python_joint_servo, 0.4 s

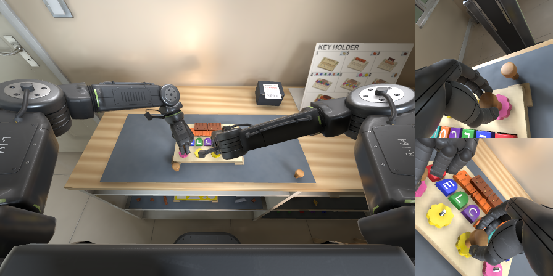R joints 87 29 -113 123 35 -74 100, 444 -34 66, 0 0 -100, 99 16 0, 21, tips 14 22 104, 20 56 106, 5 55 105, -9 36 47, -18 36 43. L joints 89 29 -112 85 129 -75 -107, 444 95 66, 0 0 -100, 86 51 0, 21, tips 14 -21 104, 20 -54 105, 5 -55 105, -9 -36 47, -18 -35 43. Torso joints 731. Base. Head 0 54. Camera 129 0 571, 59 0 -81, 0 -100 0
right.servo_j([1.523, 0.508, -1.972, 2.140, 0.613, -1.283, 1.737])
right.gripper.move(0.021)
right.move_thumb(0.014, 0.022, 0.104)
right.move_index(0.020, 0.056, 0.106)
right.move_middle(0.005, 0.055, 0.105)
right.move_ring(-0.009, 0.036, 0.047)
right.move_little(-0.018, 0.036, 0.043)
left.servo_j([1.553, 0.514, -1.952, 1.475, 2.258, -1.303, -1.870])
left.gripper.move(0.021)
left.move_thumb(0.014, -0.021, 0.104)
left.move_index(0.020, -0.054, 0.105)
left.move_middle(0.005, -0.055, 0.105)
left.move_ring(-0.009, -0.036, 0.047)
left.move_little(-0.018, -0.035, 0.043)
torso.move(0.731)
base.move(0.000, 0.000, 0.000)
head.move(0.001, 0.941)

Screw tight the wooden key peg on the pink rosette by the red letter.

right.servo_j([1.683, 0.604, -2.149, 2.064, 0.785, -0.617, 1.016])
right.gripper.move(0.027)
right.move_thumb(0.014, 0.019, 0.104)
right.move_index(0.020, 0.059, 0.106)
right.move_middle(0.005, 0.059, 0.105)
right.move_little(-0.018, 0.036, 0.042)
left.servo_j([1.590, 0.723, -2.009, 1.732, 2.182, -0.820, -1.248])
left.gripper.move(0.026)
left.move_thumb(0.015, -0.019, 0.104)
left.move_index(0.020, -0.057, 0.105)
left.move_middle(0.005, -0.058, 0.105)
left.move_little(-0.018, -0.035, 0.042)
torso.move(0.734)
